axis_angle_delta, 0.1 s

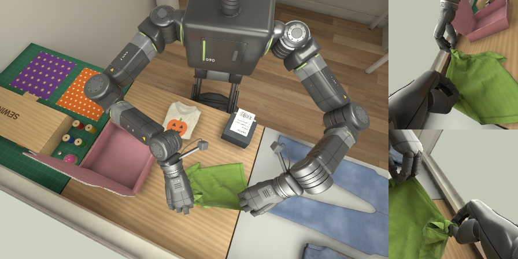R 621 -28 153, 24 11 -96, 86 44 26, 0, tips 13 47 121, 16 60 126, 3 59 126, -13 51 122, -28 53 109. L 576 165 143, 15 -4 -99, -52 85 -11, 0, tips 18 -49 120, 22 -60 126, 4 -54 124, -12 -55 122, -28 -53 110. Base. Camera 613 -1 779, -36 -8 -93, -19 98 -1

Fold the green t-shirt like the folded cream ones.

right position: 1.6 0.3 -1.4; rotation: 0.09 -0.04 -0.99 1.2; thumb: 0.6 2.5 -1.4; index: 0.4 -2.3 -0.9; middle: 0.1 -1.1 -0.5; ring: 0.0 0.0 0.0; little: 0.0 0.0 0.0
left position: 2.2 1.3 -1.3; rotation: -0.44 0.34 0.83 4.7; thumb: 0.2 -2.3 -1.3; index: -0.2 2.1 -0.8; middle: 0.1 0.8 -0.4; ring: 0.0 0.6 -0.3; little: 0.0 0.0 0.0
base: 0.0 0.0 0.0
